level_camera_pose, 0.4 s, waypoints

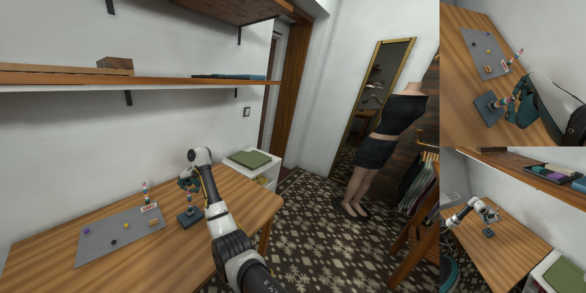R -123 461 547, 1 100 0, -93 1 36, 9, tips 17 29 107, 18 64 108, 7 43 71, -10 40 61, -21 39 56. Base. Camera 628, 1 40 92, 100 -3 0
R469615387501600500407501536009t500500500i500500500m500500500r500500500l500500500 B500500500

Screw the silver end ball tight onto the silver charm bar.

R469615387500600500402500480010m500501502r500500503l500500503
